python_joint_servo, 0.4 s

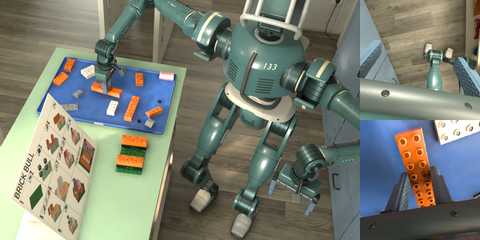R joints 71 104 -90 108 -92 71 -102, 281 -536 52, -1 -1 -100, 96 29 -1, 30. L joints 108 64 -97 103 100 -97 39, 441 329 220, 0 0 -100, 0 -100 0, 110. Torso joints 366. Base. Camera 1268 391 1335, -59 -34 -74, -56 82 8
right.servo_j([1.232, 1.812, -1.567, 1.884, -1.607, 1.245, -1.784])
right.gripper.move(0.030)
left.servo_j([1.892, 1.118, -1.699, 1.790, 1.743, -1.697, 0.675])
left.gripper.move(0.110)
torso.move(0.366)
base.move(0.000, 0.000, 0.000)

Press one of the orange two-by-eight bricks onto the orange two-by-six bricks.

right.servo_j([1.263, 1.677, -1.431, 1.965, -1.611, 1.418, -1.277])
right.gripper.move(0.000)
